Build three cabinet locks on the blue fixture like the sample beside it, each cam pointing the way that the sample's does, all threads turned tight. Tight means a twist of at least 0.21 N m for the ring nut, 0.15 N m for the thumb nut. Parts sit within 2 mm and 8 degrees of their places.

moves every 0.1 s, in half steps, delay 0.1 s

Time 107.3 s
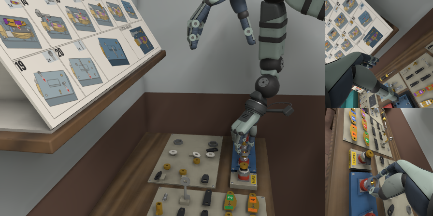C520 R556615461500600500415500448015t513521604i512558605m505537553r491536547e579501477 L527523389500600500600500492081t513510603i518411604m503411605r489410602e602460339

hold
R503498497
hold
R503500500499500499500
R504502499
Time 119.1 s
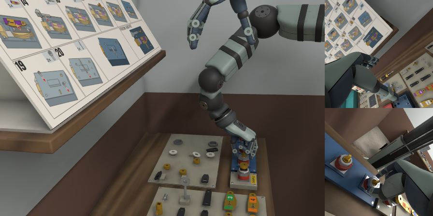C520 R556620461500600500595500469017t513519604i513560605m505538552r492536547e572524477 L527522389500600500600500492081t513510603i518411604m503411605r489410602e603460339

R501498496501396501500t500500499i500501500
R501496499500394503500t500497500i500503500
R504496501500396500500i500503500
R504498501500396500500
R503498500500396500500m500500501r500500501
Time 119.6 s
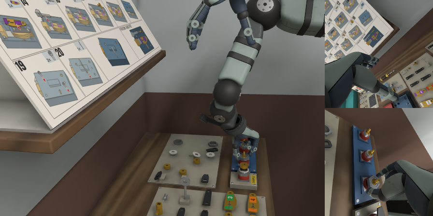C520 R556619460500600500579500561022t514517604i512564605m505538552r492535547e565516457 L527522389500600500600500492081t513510603i518411604m503411605r489410602e603460339

R501498499500398500500t499498500m500499505r500499504
R501498499500398500500i501500500m500498506r500499506
R501498499500398503500m500499506r500499505
R501498499499396501500m500500505r500500504
R501498499499396501500t499499500m500500504r500500503
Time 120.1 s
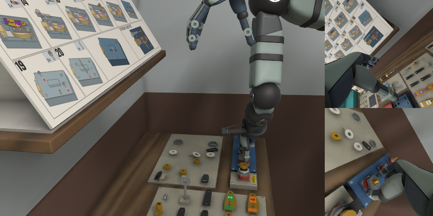C520 R557619461500600500494500600023t513515604i513564605m505536559r492534553e565509445 L527523389500600500600500492081t513510603i518411604m503411605r489410602e603460339

R501500499499398501500m500500503
R501498499500404503500
R501498499500422503500i500501500e508490540
R501500499500440500500
R501500499500448500500
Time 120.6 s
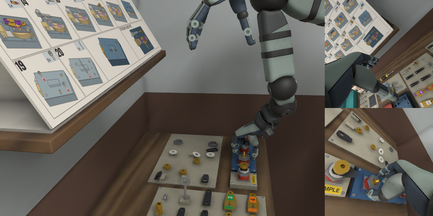C520 R557619461500600500425500566024t512514604i513565605m505536562r492534555e566506449 L527523389500600500600500492081t513510603i518411604m503411605r489410602e603460339

R501498499500452500500
R503498500500452500500
R501498499500452500500
R500498497500452500500
R500498497500450500500
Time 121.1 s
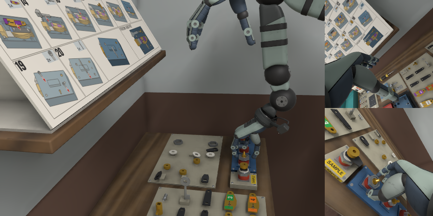C520 R557619461501600500402501521024t512514604i513565605m505536562r492534555e574503469 L527523389500600500600500492081t513510603i518411604m503411605r489410602e603460339

R500498497499440501500
R499498496499424501500
R500498497499412501500t500502500i500498500
R500498497499404501500t500504500i500496500
R501498499499414501500
